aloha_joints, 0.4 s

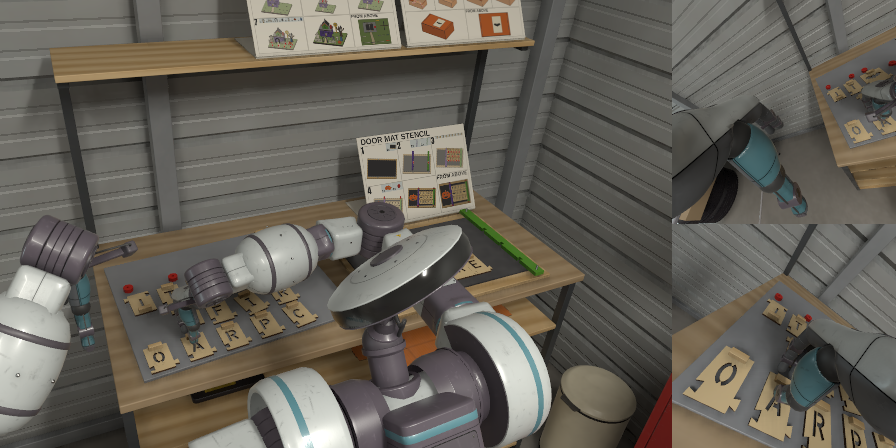R joints 129 6 -89 107 56 -95 96, 641 238 34, 0 -1 -100, 100 5 0, 23, tips 21 36 153, 30 80 155, 6 80 154. L joints 30 85 58 130 90 -110 46, 454 476 304, 0 1 -100, -97 -26 0, 119, tips 21 14 152, 30 -130 154, 6 -130 154. Torso joints 284. Base. Camera -449 439 1021, 75 -40 -53, -44 -90 6
[0.525, 1.479, 1.020, 2.266, 1.565, -1.928, 0.804, 1.00, 0.021, 0.014, 0.152, 0.030, -0.130, 0.154, 0.006, -0.130, 0.154, 2.246, 0.110, -1.561, 1.874, 0.982, -1.660, 1.681, 0.19, 0.021, 0.036, 0.153, 0.030, 0.080, 0.155, 0.006, 0.080, 0.154, 0.284, 0.000, 0.000, 0.000]

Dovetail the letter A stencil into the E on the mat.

[0.525, 1.479, 1.019, 2.265, 1.564, -1.927, 0.803, 1.00, 0.021, 0.014, 0.152, 0.030, -0.130, 0.154, 0.006, -0.130, 0.154, 2.244, 0.110, -1.563, 1.873, 0.980, -1.658, 1.682, 0.01, 0.021, 0.042, 0.153, 0.030, 0.075, 0.155, 0.006, 0.074, 0.154, 0.284, 0.000, 0.000, 0.000]
